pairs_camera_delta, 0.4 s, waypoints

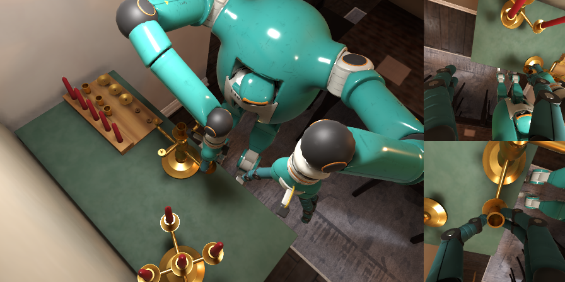R -9 66 892, -10 47 88, 42 -78 47, 20, tips 0 -19 145, 12 18 146, -12 18 147. L 140 116 605, -10 47 88, -85 -50 17, 126, tips 0 75 145, 12 -74 147, -12 -74 147. Base. Camera 1014, 10 -47 -88

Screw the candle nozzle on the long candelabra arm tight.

R: position x=-2 y=-2 z=+0 rotation rx=-4.9 ry=+23.6 rz=+43.7 grip=-15 thumb thumb_x=+0 thumb_y=+13 thumb_z=-5 index index_x=+0 index_y=-8 index_z=-2 middle middle_x=+0 middle_y=-11 middle_z=-4 | L: position x=-1 y=+0 z=+0 | base forward=+0 left=+0 turn_left=+0.0
